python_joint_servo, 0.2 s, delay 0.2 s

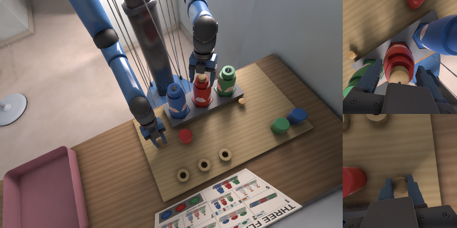R joints -2 4 77 0 -57 0, 536 -201 52, 39 1 -92, 3 -100 0, 30. L joints -21 -1 112 4 -102 -21, 426 67 202, 12 -12 -99, -69 -73 0, 72. Torso joints 841. Base. Camera 824 -145 829, -45 5 -89, 40 90 -15
right.servo_j([-0.033, 0.068, 1.339, -0.004, -1.003, 0.005])
right.gripper.move(0.030)
left.servo_j([-0.366, -0.014, 1.955, 0.068, -1.783, -0.373])
left.gripper.move(0.072)
torso.move(0.841)
base.move(0.000, 0.000, 0.000)

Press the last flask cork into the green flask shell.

right.servo_j([-0.098, 0.004, 1.626, -0.031, -1.228, 0.073])
right.gripper.move(0.018)
left.servo_j([-0.352, 0.035, 2.060, 0.071, -1.935, -0.359])
left.gripper.move(0.051)
